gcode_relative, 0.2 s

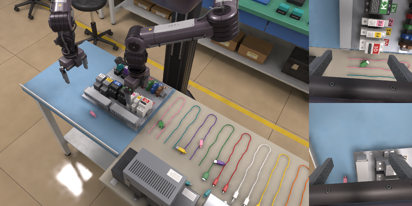R 539 -214 932, 0 0 -100, -100 0 0, 110. L 491 113 980, 0 0 -100, -100 1 0, 110. Base. Camera 1030 537 1813, -51 -32 -80, -57 82 4

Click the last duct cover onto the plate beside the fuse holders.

T1 G91 G1 X0.0 Y0.0 Z0.0 A0.0 B0.0 C0.0 S110.0
T2 G91 G1 X-1.0 Y1.8 Z2.4
